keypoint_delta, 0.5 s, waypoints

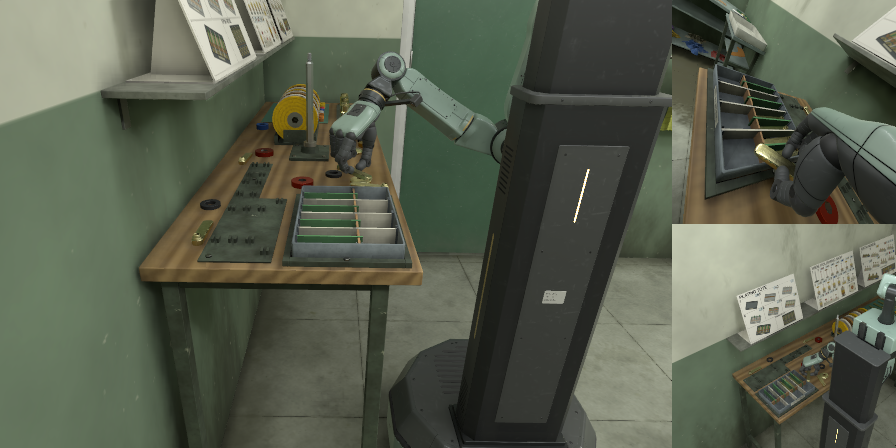R 45 343 1012, -6 100 -8, -67 -10 -73, 7, tips 22 36 130, 24 71 132, 8 54 76, -14 52 68. Base. Camera 407, 1 43 90, 100 -2 0

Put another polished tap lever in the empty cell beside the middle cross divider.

R449501374504498476526497479t501515493i503486492m500499501r500500500 B500500499
